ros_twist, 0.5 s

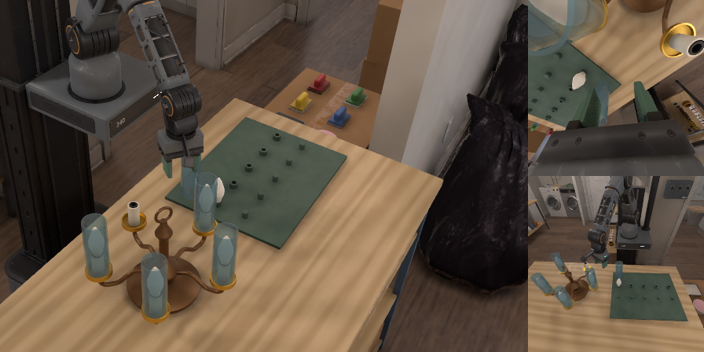R 472 -184 200, 0 0 -100, -57 -82 0, 53. Base. Camera 1190 -1239 1259, -33 69 -64, 87 49 9

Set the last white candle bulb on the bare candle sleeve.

twist: {linear: {x: 0.071, y: 0.190, z: -0.066}, angular: {x: 0.00, y: 0.00, z: 0.16}}
gripper: {position: 0.053}
cmd_vel: {linear: {x: 0.000, y: 0.000}, angular: {z: 0.000}}
